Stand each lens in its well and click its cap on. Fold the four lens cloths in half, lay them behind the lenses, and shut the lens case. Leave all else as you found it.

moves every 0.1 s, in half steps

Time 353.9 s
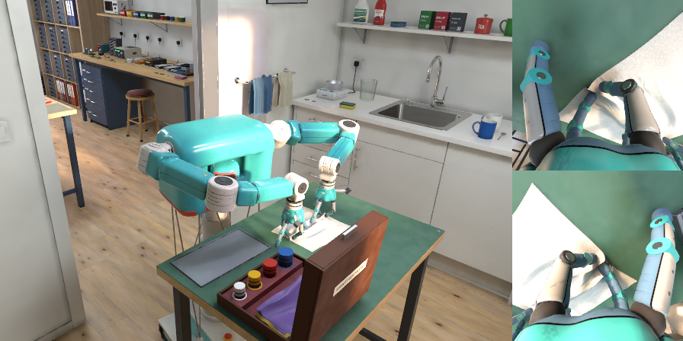C524 R539705576500600500425500566005t500491620i586500616m500509620r414500616e477643537 L574705617500600500576500435010t500512621i582500619m500489621r414500617e603640683

Ri505500496r495500496 Lt500502502i508500495m500497502r494500495
R500504502i504500497r496500497 Li507500496r493500495
Ri503500497 L497504503i505500496
Rr497500498 Li504500497r494500495
Ri505500496
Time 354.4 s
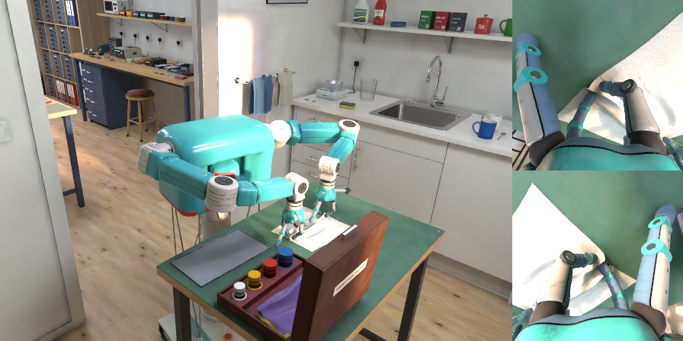C524 R539705576500600500425500566005t500491620i590500614m500510620r407500611e477643537 L574705617500600500576500435011t500512621i592500612m500488621r409500613e603640683

Rt500497502m500502501 Lt500500501m500499500
R498502501t500500501i503500497m500497499r502500501 L497502503t500497499i499500501m500505498r498500498
Rt500503499i498500501m500494497r505500504 Lt500495498i496500503m500508496r501500501
Ri495500504r505500504 Li495500504r503500503
R497502503i495500504m500495498r505500504 Lt500495498i495500504r504500503
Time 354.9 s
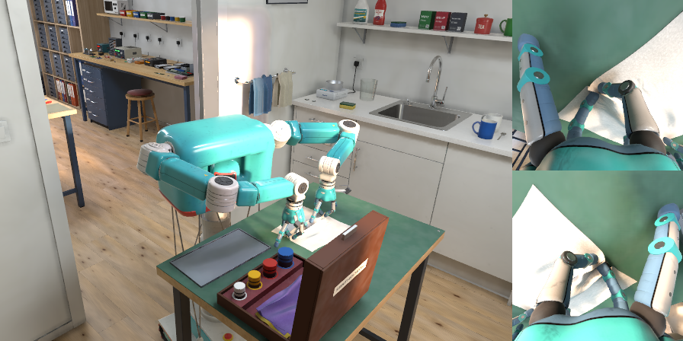C524 R539705576500600500425500566002t500492620i591500613m500507619r410500614e477643537 L574705617499600500576501435001t500509620i590500614m500494619r411500615e603640683

R495502505i495500504r506500504 L495502503i494500504r504500503
Ri494500504r506500504 L495500505r504500502
R495502505t500503499i495500503m500496498r506500504 L495502505i497500502r503500502
Ri496500503r505500503 Lt500497499i496500502
Ri496500503 Li496500502m500503499r504500502
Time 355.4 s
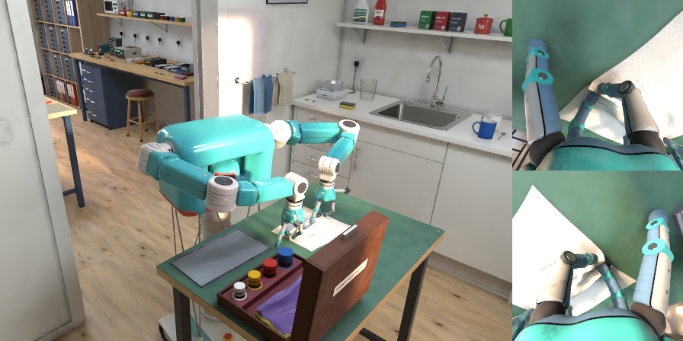C524 R538705576500600500425500566001t500491620i584500618m500506619r418500619e477643537 L574705618499600500576501435001t500508620i583500618m500494618r415500618e603640683

Lr503500502
Ri500500499r502500501 Li496500502
Rr502500501 Lt500497499i496500502r503500501
Rr502500501 Lr501500500
Rr502500501 Li497500501r501500500
Lr503500501
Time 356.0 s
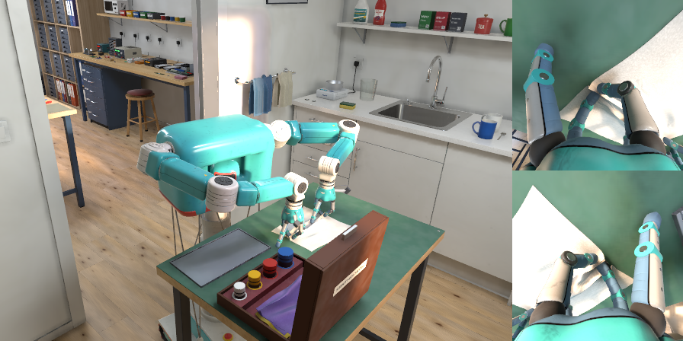C524 R538705576500600500425500566001t500491620i580500621m500506620r421500621e477643537 L574705618499600500576501435000t500508621i576500622m500494619r420500620e603640683

Lt500496499i498500501r504500502
Rr501500500 Lr504500502
R495500503 L495498505500502500500r503500501
R495498503r502500500 L495496505t500496498m500504498
R497494503r502500501 L497494503
R500490502t500504499 L500490502
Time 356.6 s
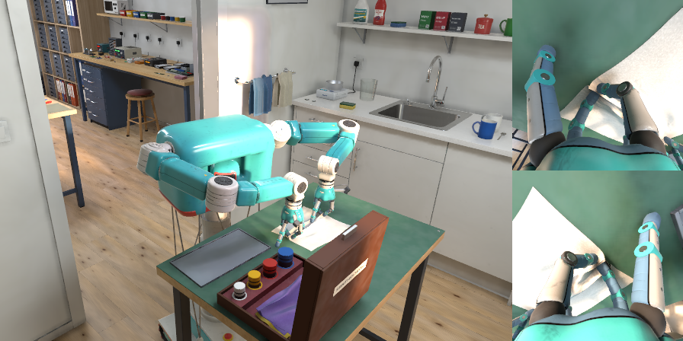C524 R538705576500600500425500566001t500492620i580500621m500506620r424500621e477643537 L573705618499600500575501434000t500507621i575500622m500494619r425500622e603640683

R500486502 L500486500
R500484502m500495498 L500482500
R500480502 L500480500
R500478500t500504498m500494497 L500480500
R498476500 L500476502
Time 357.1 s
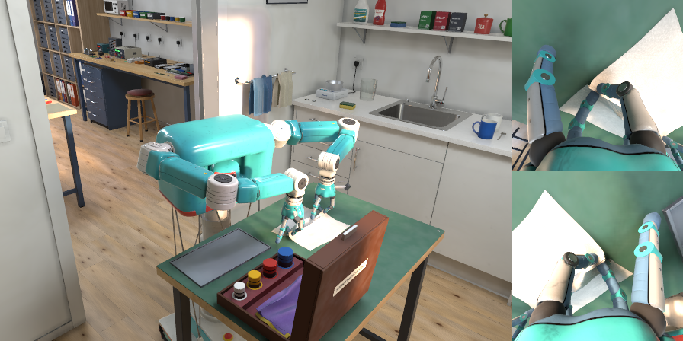C524 R538701577500600500425500566001t500492621i580500621m500507620r424500622e477641536 L573701618499600500575501434000t500507621i575500622m500494619r425500622e603638683

R498474500m500494497 L500474502
R500470502 L498470501
R500472502 L498472500
R500482500 L500482500
hold
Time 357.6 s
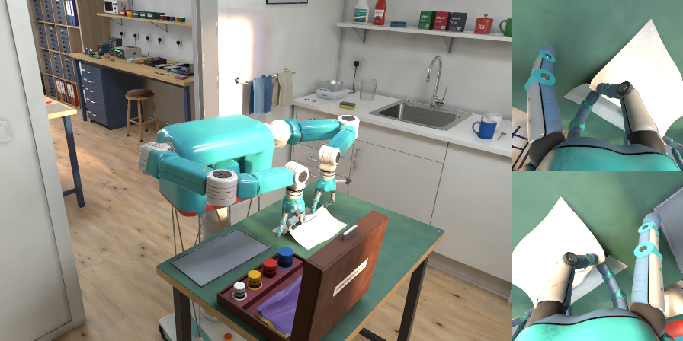C524 R538695577500600500425500566001t500492621i580500621m500507620r424500622e477637536 L573695618499600500575500434000t500507621i575500622m500494619r425500622e603634684

hold
R498496501 L500496502
R498488501 L500486502
R500476500 L500476500
R500466498 L499466498
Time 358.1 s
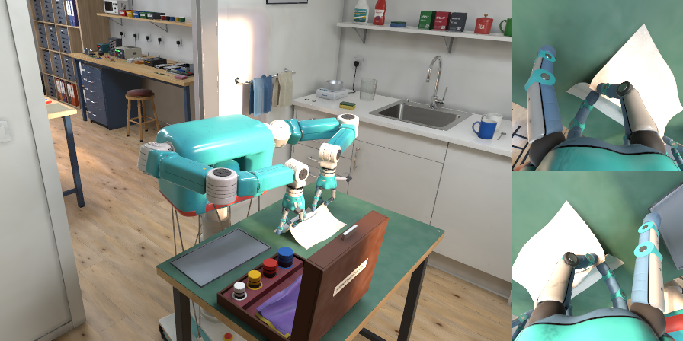C524 R538691576500600500425500566001t500492621i580500621m500507620r424500622e477636536 L573691618499600500575501434000t500507621i575500622m500494619r425500622e603633684

R501458496 L499458498
R499454496 L501454496
R499454496 L501452494
R501454494 L501454494
R502454492 L502454492
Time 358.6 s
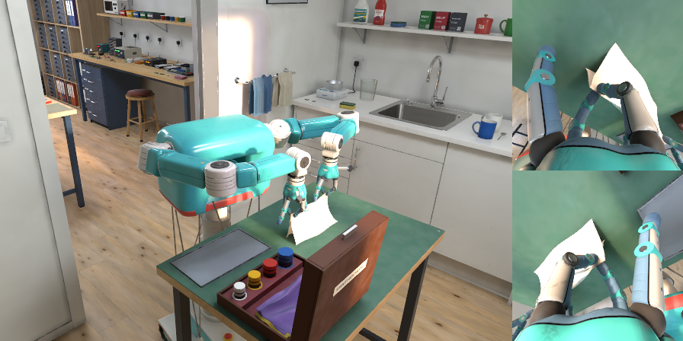C524 R538681575500600500425500566001t500492621i580500621m500507620r424500622e477629535 L574680616499600500575500434000t500507621i575500622m500494619r425500622e603629683

R502456492498500500500 L502456492500500498500
R502456490 L502456490499500498500e500482490
R503456488499500498500 L503454486
R503454486497500495500 L503456486499500498500
R504456484 L504458484497500495500
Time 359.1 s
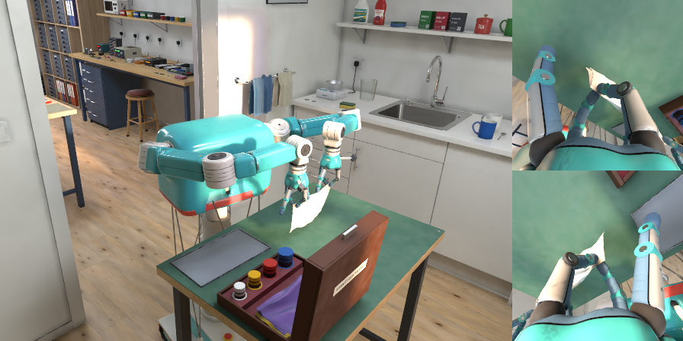C524 R539668571502600498425502566001t500492621i580500621m500507620r424500622e476622535 L575668613501600499575498434000t500507621i575500622m500494619r425500622e603625679

R504458484497500497500 L506458485
R503466488 L505466487497500497500
R502476490499500498500 L502476490
R501486496 L501486496
hold
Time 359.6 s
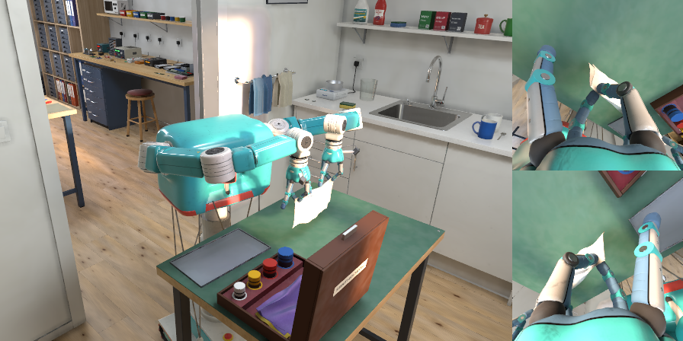C524 R540662568504600497425505566001t500492621i580500621m500507620r424500622e475618535 L576661610503600497575496434000t500507621i575500622m500494619r425500622e603623676

hold
hold
hold
hold
hold
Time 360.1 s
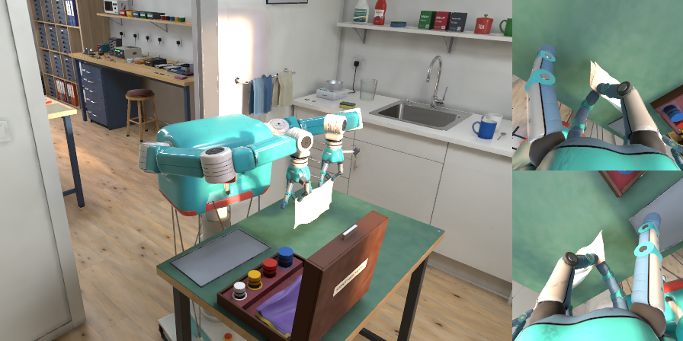C524 R540662568504600497425505566001t500492621i580500621m500507620r424500622e475618535 L576661610503600497575496434000t500507621i575500622m500494619r425500622e603623676

hold
hold
hold
hold
hold
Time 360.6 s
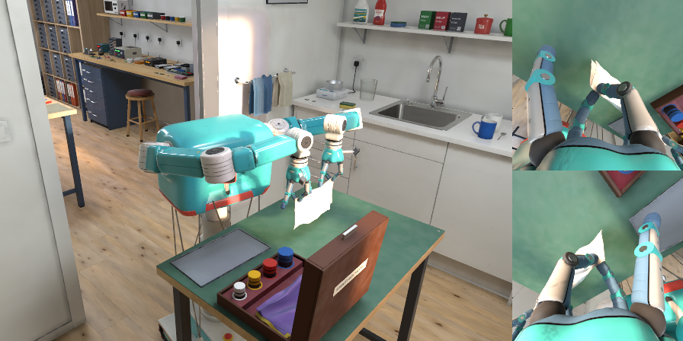C524 R540662569504600497425505566001t500492621i580500621m500507620r424500622e475618535 L576661610503600497575496434000t500507621i575500622m500494619r425500622e603623676

hold
hold
hold
hold
hold
hold
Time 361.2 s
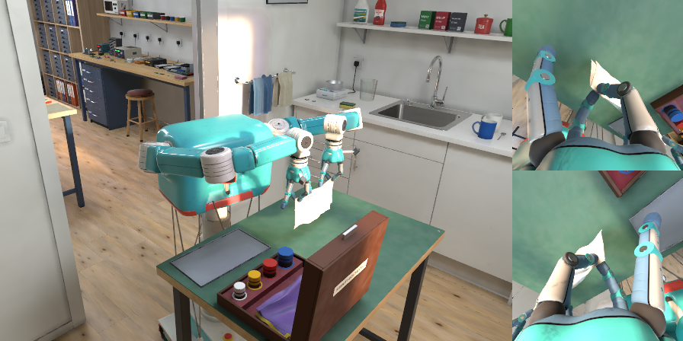C524 R540662569504600497425505566001t500492621i580500620m500507620r424500622e475618535 L576661610503600497575496434000t500507621i575500622m500494619r425500622e603623676

R495492488498500500500 L495492488
R489486477 L489486477499500498500
R484482463499500498500 L482480463497500497500
R480478454497500495500 L480476454497500497500
R479476450 L481476450497500495500e499490436
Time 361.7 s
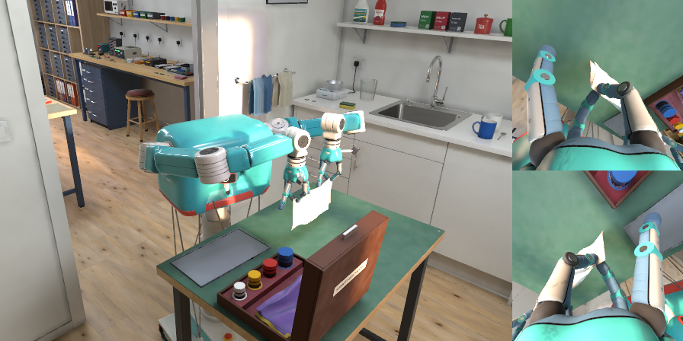C524 R537658561506600495425507566001t500492621i580500620m500507620r424500622e470616530 L573658602505600495575493434000t500507621i575500622m500494619r425500622e604624665

R481476450497500497500 L483478451497500495500e494476445
R482476453497498497500 L483478451497500497500e492478447
R482478453497500497500 L483478451497500497500e490476448
R483480449497500497500 L483480451497500495500e487474450
R485480449495500495500 L483480451495500495500e487480452
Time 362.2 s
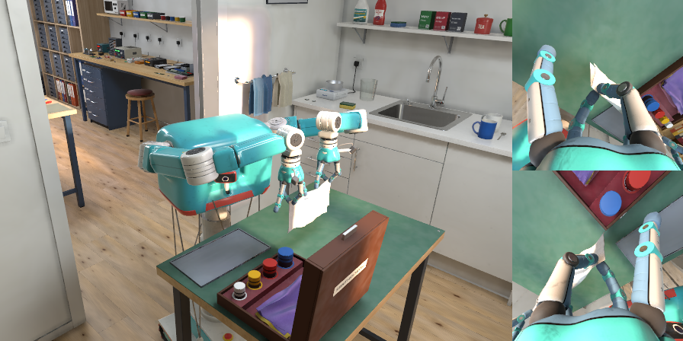C524 R533653547508599493425511565001t500492621i580500620m500507620r424500622e462614524 L569653588509599493575489435000t500507621i575500622m500494619r425500622e602617651

R485484451495500495500 L485484451495500495500
R485484449495500495500 L485484449495500497500
R485486449 L485486449495500497500e482484455
R485490449497500497500m500494497 L485490449495500495500e479472460
R485492449495500495500 L487492450495500495500
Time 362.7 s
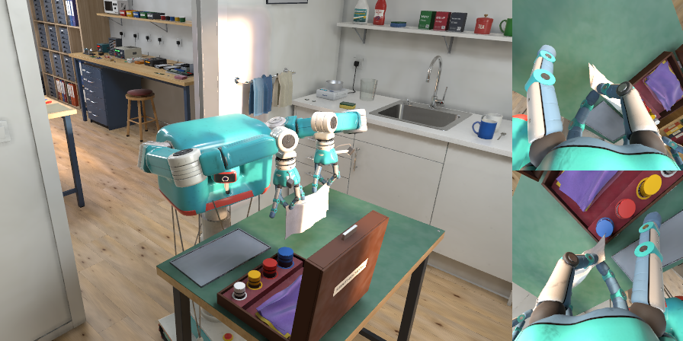C524 R529650532512599489425516565001t500492621i580500620m500507620r424500622e454613519 L565649573513599489574483435000t500507621i575500622m500494619r425500622e597613638

R485494449495500495500 L487492450495500495500
R488494448495500495500 L488494448495500495500
R490494448495500495500 L490494448495500495500
R490496446495500495500 L490496446495500495500
R492496447495500495500 L490496446493502494500
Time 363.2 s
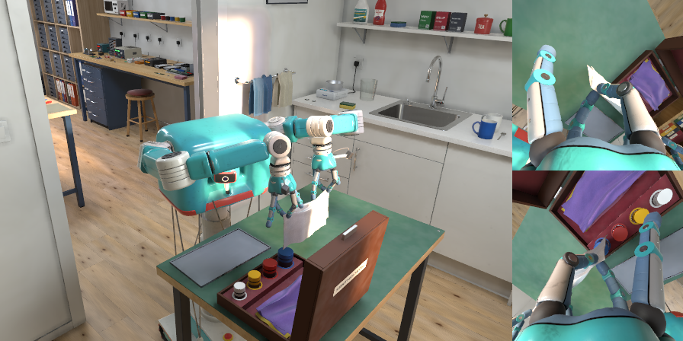C524 R527649519517597485426522564001t500492621i581500620m500506620r424500622e447614514 L563649560517598486574478436000t500507621i575500622m500494619r425500622e591612626

R493494445493500494500 L493496445494502492500
R494496445493500494500 L494494445494500492500
R494496445494500492500 L494496445493500494500
R495496443494500492500 L494496445493500494500
R497494444494500492500 L497496444494500492500
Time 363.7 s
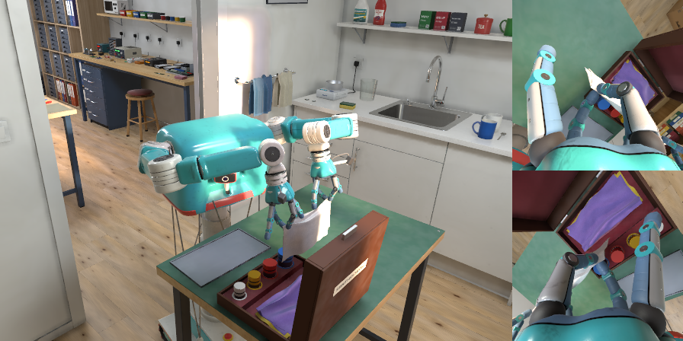C524 R525648501523595480428531562001t500492621i581500620m500506620r424500622e442615512 L561648543523595480571469437000t500507621i575500622m500494619r425500622e583611615

R496496446495500495500m500494497 L496496446494500492500
R496498448495500495500 L498496448495500495500
R498496448493500494500 L498496448495500495500
R498496446493500494500 L498496448494500492500
R500496449496500493500 L500498449493500494500
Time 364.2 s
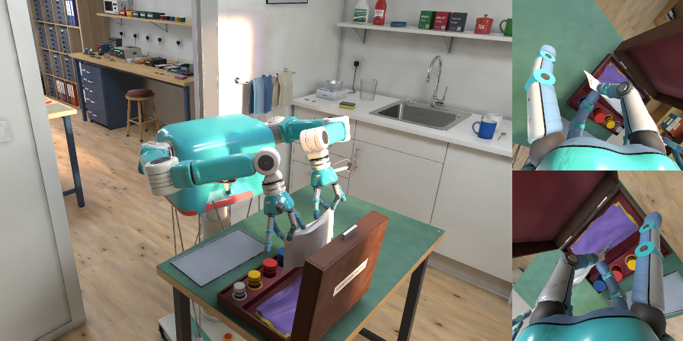C524 R525648486528593475430538560001t500492621i581500620m500506620r424500622e440617511 L561648527529593475569462439000t500507621i575500622m500494619r425500622e574611606

R499500451496500493500 L501500451493500494500
R501504453493500494500 L501504453495500495500
R501512453495500495500 L501510453495500495500
R503518453495500495500 L501518453495500495500
R502526455495500495500 L503526453495500495500
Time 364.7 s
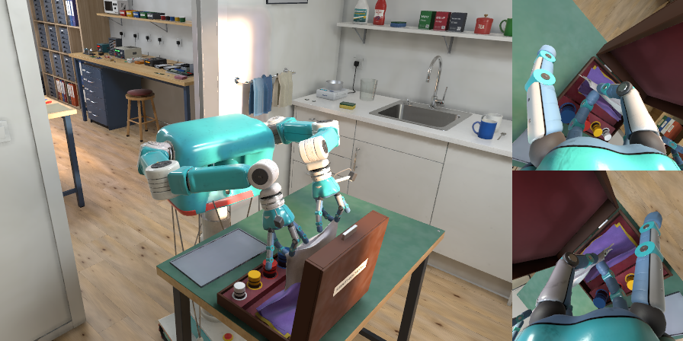C524 R526651472533590471432544559001t500492621i581500620m500506620r424500622e441620511 L562651513533590471568456441000t500507621i575500622m500494619r425500622e563614598

R504530456495500495500 L504530456495500495500
R504534456495500495500 L504534456495500495500
R506534458495500495500 L504536458495500495500
R503528468 L503528468495500495500
R503518480497502497500 L503518480
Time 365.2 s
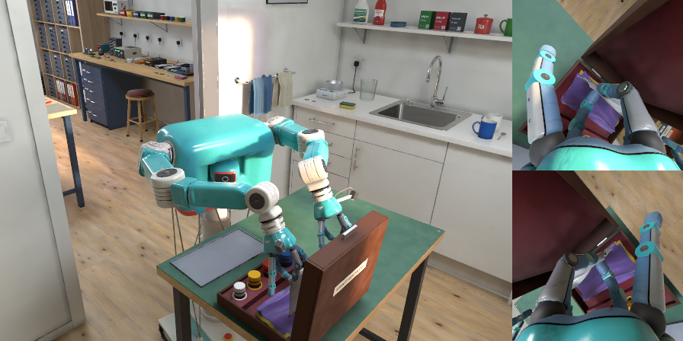C524 R527661460537587468434549557001t500492622i581500620m500506620r424500622e444626511 L563660502537587468566451442000t500507621i575500622m500494619r425500622e550621591

R500506492 L502506492
L499500498
hold
hold
hold
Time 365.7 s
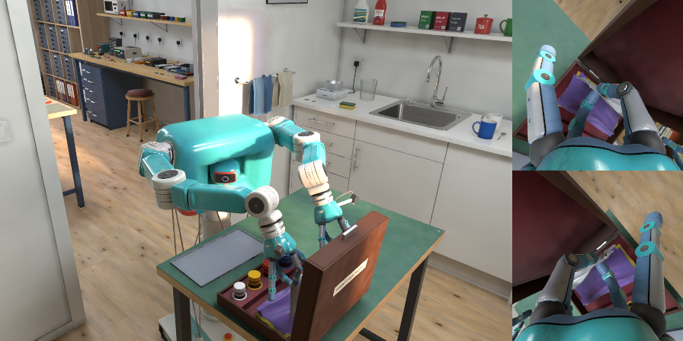C524 R528662459538587467435550557001t500492622i581500620m500506620r424500622e444627511 L564662500537587468565451443000t500507621i575500622m500494619r425500622e547622589

hold
hold
hold
R500496502
hold
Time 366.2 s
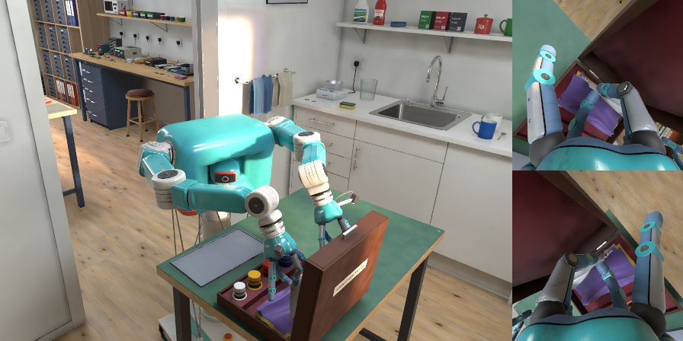C524 R528662459537587467435550557001t500492622i581500620m500506620r424500622e444627511 L564662500537587468565451443000t500507621i575500622m500494619r425500622e548622590

hold
R500496502
hold
hold
hold
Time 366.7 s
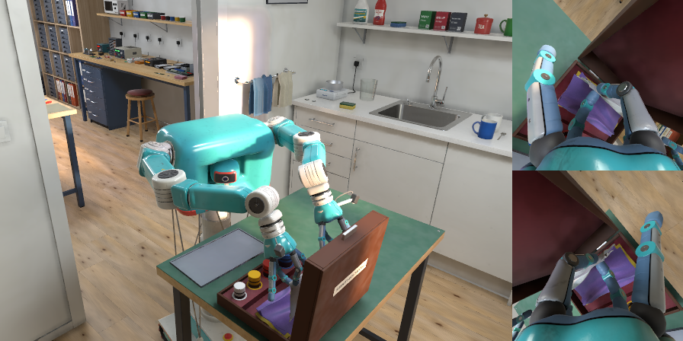C524 R528662459537587467435550557001t500492622i582500620m500506620r424500622e444626511 L564662500537587468565451443000t500507621i575500622m500494619r425500622e548622590

hold
hold
R500502500 L502502499
R502508499 L505508497499500498500
R503516497499498498500 L507516496
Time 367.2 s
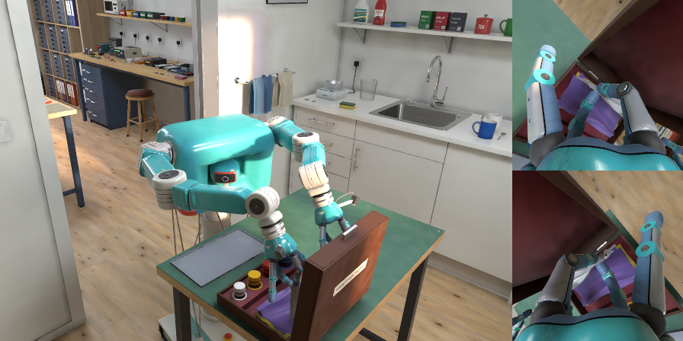C524 R528663459538587467435550557001t500492622i582500620m500506620r424500622e445627511 L564663500538587467565450443000t500507621i575500622m500494619r425500622e547623589

R502520499 L507520496499500498500
R498522501 L500522500
R497520505 L497522503500500500500
R492520508501502502500 L494520507500500502500
R489520510 L489520512501500502500
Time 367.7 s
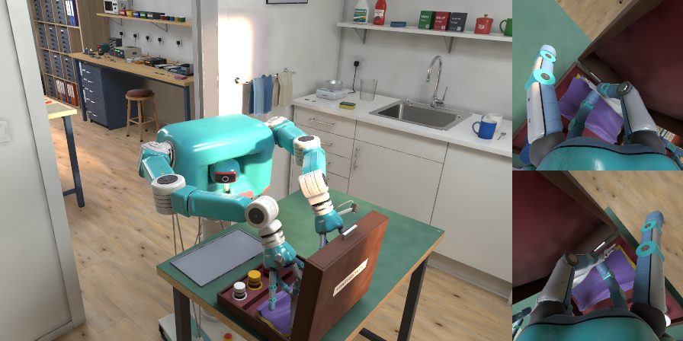C524 R528669459538586467435550557001t500492622i582500619m500506620r424500622e443630510 L564669499538586467565450443000t500507621i575500622m500494619r425500622e548626589

R487518511503500503500 L487518513503500503500
R484514515503498505500 L484516515503500505500
R482512514503500505500 L482512516503500505500
R482512514505500505500 L484512517505500505500
R484512517505500505500 L482512516507500506500
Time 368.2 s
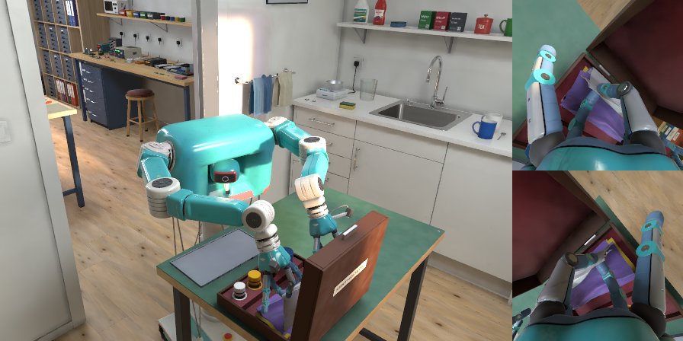C524 R524674462534589470433546558001t500492622i582500619m500506620r424500622e439632509 L560674503535589470567454441000t500507621i575500622m500494619r425500622e553628591

R484512515505500505500 L482512514504500507500
R484512515506500508500 L484512515504500507500
R484512515506500508500 L484512517506500508500
R484514515507500506500 L484514515506500508500
R485516513507500506500 L484516515507500506500
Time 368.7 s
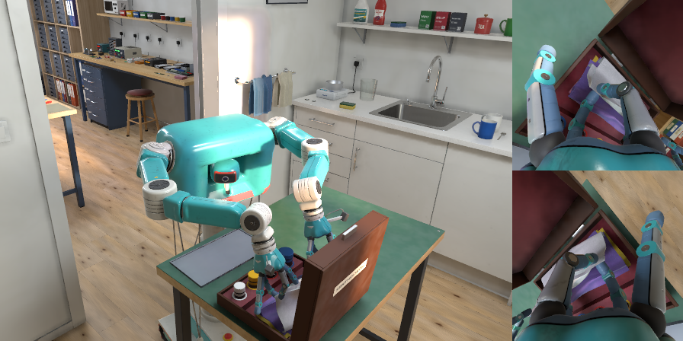C524 R520678466529592474430539560001t500492622i582500619m500506620r424500622e437633508 L556678507529592474569461439000t500507621i575500622m500494619r425500622e555629591

R487516513504500507500 L487516513505500505500
R487516513504500507500 L487516513505500505500
R487516511505500505500 L487516513505500505500
R487518511505500505500 L485518511505500505500
R487518511505500505500 L487518511505500505500
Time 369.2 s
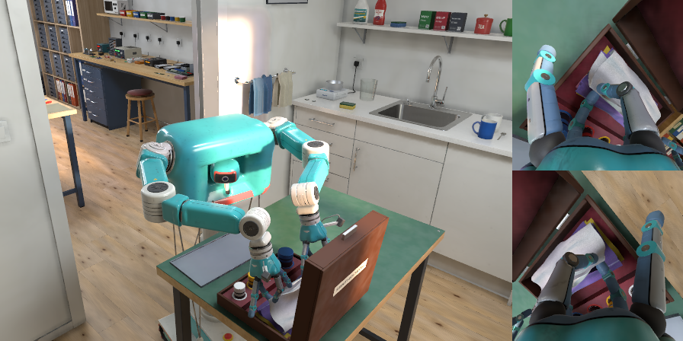C524 R517684469524595479428532562001t500492621i582500619m500506620r424500622e436635508 L553684510524595479571468437000t500507621i575500622m500494619r425500622e556632592

R487518511505500505500 L487518511504500507500
R487518511505500505500 L487518511504500507500
R487518511505500505500 L487518513505500505500
R487518511506500508500 L487518513507500506500
R487518511506500508500 L489518512506500508500
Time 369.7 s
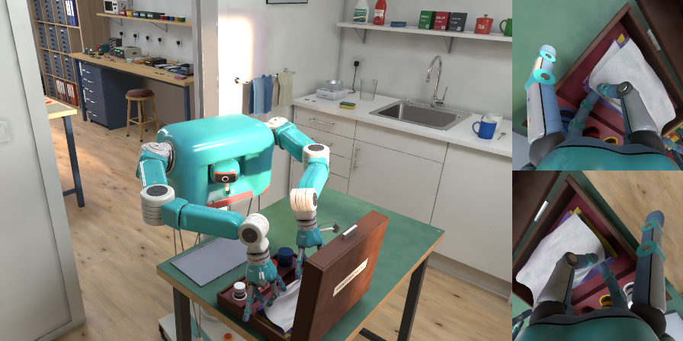C524 R513691472518597484427524564001t500492621i582500619m500506621r424500622e435638508 L549690513518597485573476436000t500507621i575500622m500494619r425500622e556635592

R489518512505500505500 L489518512504500507500
R489518512505500505500t500505497 L487518511505500505500
R491512510505500505500 L489514510505500505500
R494508507 L492508506
R497502505501500502500 L497502505
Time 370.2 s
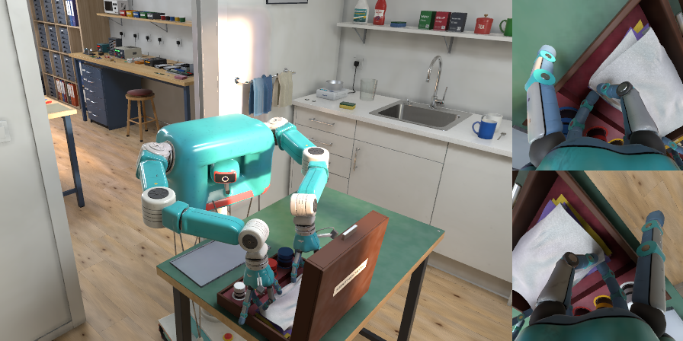C524 R510695474513598489426517565001t500492621i582500619m500506621r424500622e435640508 L546695515513599489574483435000t500507621i575500622m500494619r425500622e556638592

R498498501
hold
hold
hold
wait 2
R500496500t500505498i503500498 L500496498i501500499r499500500
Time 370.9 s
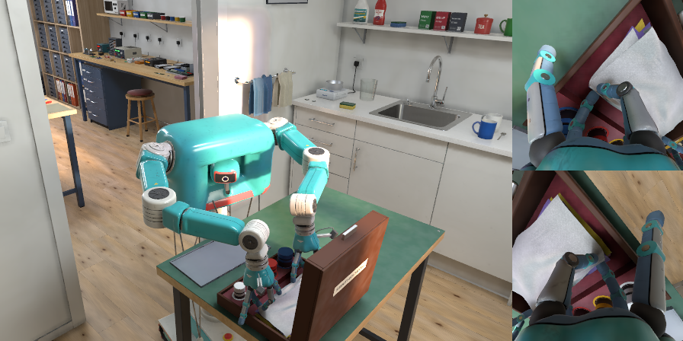C524 R510696474513599489426517565001t500492621i582500619m500506621r424500622e436640508 L546695516513599489574483435000t500507621i575500622m500494619r425500622e556638592

R502496500499500498500t500500499i504500498m500499499r493500496 L502496499t500501500i507500496m500499501r493500497
R502494499t500494501i509500493m500507502r487500493 L502494499499500498500t500507501i516500490m500492503r485500491
R500494498499500498500t500491501i513500490m500511502r481500487 L502494499t500510502i516500491m500488504r485500491
Rt500491502m500511503r485500489 Li512500492
R500496500498500500500r492500494 L500496500i508500494r492500494
